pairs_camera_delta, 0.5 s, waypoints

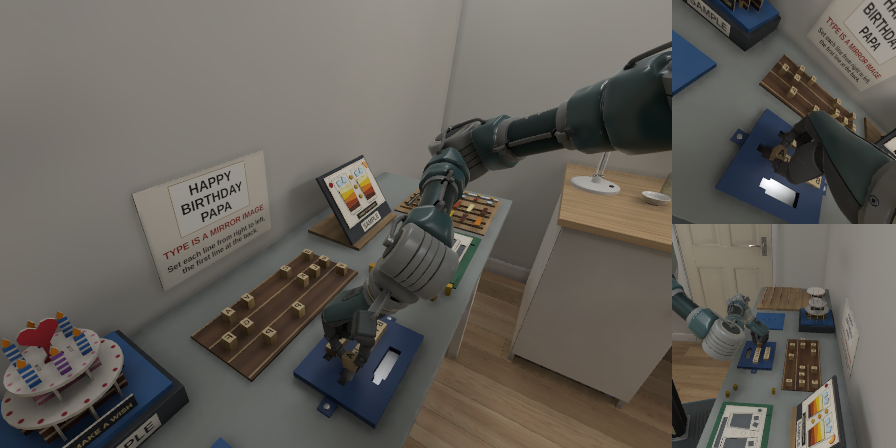R 24 209 517, 10 90 42, -83 -16 54, 8, tips 15 31 124, 15 64 125, 7 46 63, -10 43 56, -22 41 51. Base. Camera 1284, 1 -87 -49

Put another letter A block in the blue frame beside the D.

position x=+2 y=+5 z=+4 rotation rx=-0.5 ry=-0.3 rz=+0.5 grip=-8 thumb thumb_x=+1 thumb_y=+10 thumb_z=-3 index index_x=+2 index_y=-11 index_z=-3 middle middle_x=+0 middle_y=+0 middle_z=+0 ring ring_x=+0 ring_y=+0 ring_z=+0 little little_x=+1 little_y=-1 little_z=+1
